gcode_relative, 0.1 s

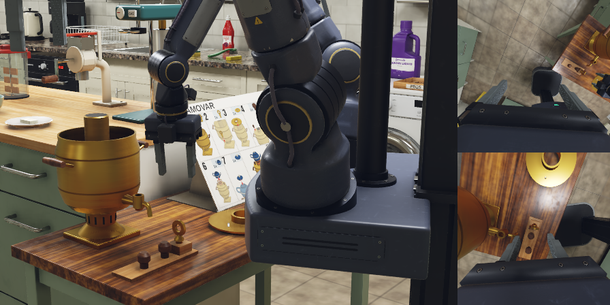R 388 -150 913, -1 -14 -99, -100 4 1, 56. L 461 244 1214, 0 0 -100, 0 -100 0, 110. Base. Camera -104 1183 1289, 26 -94 -23, -96 -27 0

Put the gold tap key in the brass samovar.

T1 G91 G1 X-0.1 Y0.6 Z-22.3 A-0.3 B0.2 C-5.9 S56.5
